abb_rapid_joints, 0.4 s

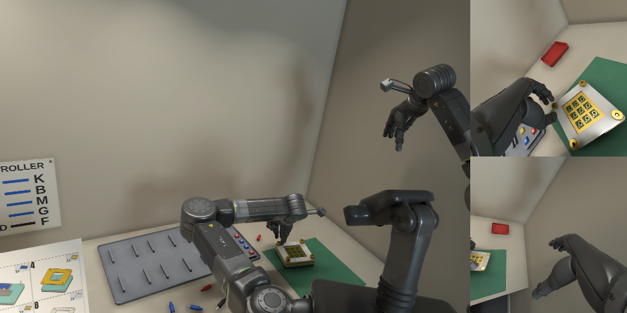R joints 148 8 -78 42 -94 106 -145, 545 -85 1294, 0 0 -100, 100 -1 0, 96, tips 15 -12 123, 21 106 124, 4 106 125, -13 107 122, -28 104 102. L joints 109 43 -94 109 59 -84 83, 567 181 869, 0 0 -100, -96 -27 0, 22, tips 15 -28 124, 24 -66 125, 6 -66 125, -10 -40 66, -21 -39 60. Torso joints 163. Base. Camera -459 280 1599, 92 8 -39, 14 -99 10
T_ROB_R: MoveAbsJ [147.8,8.0,-77.7,42.2,-94.0,106.1,-145.2], vmax, fine, tool0;
T_ROB_R: g_MoveTo 96.0;
T_ROB_R: Set_thumb [15.0,-12.0,123.1];
T_ROB_R: Set_index [21.1,105.6,124.2];
T_ROB_R: Set_middle [3.9,106.3,125.3];
T_ROB_R: Set_ring [-12.5,106.7,121.6];
T_ROB_R: Set_little [-28.1,104.4,102.2];
T_ROB_L: MoveAbsJ [109.3,43.3,-94.0,108.9,59.2,-84.1,83.4], vmax, fine, tool0;
T_ROB_L: g_MoveTo 22.4;
T_ROB_L: Set_thumb [15.0,-28.4,124.1];
T_ROB_L: Set_index [23.9,-65.7,125.5];
T_ROB_L: Set_middle [6.3,-65.9,125.2];
T_ROB_L: Set_ring [-9.8,-40.0,66.0];
T_ROB_L: Set_little [-20.9,-38.7,59.7];
Set_torso [162.9];
Set_base [0.0,0.0,0.0];

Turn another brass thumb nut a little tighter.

T_ROB_R: MoveAbsJ [147.7,8.1,-77.7,42.4,-94.0,106.1,-145.0], vmax, fine, tool0;
T_ROB_L: MoveAbsJ [108.6,38.2,-94.2,104.2,58.9,-93.2,95.4], vmax, fine, tool0;
T_ROB_L: g_MoveTo 22.5;
T_ROB_L: Set_thumb [14.2,-28.8,124.4];
T_ROB_L: Set_index [23.7,-65.7,126.1];
T_ROB_L: Set_middle [6.8,-66.2,125.2];
T_ROB_L: Set_ring [-9.9,-40.2,65.5];
T_ROB_L: Set_little [-20.6,-38.6,59.7];
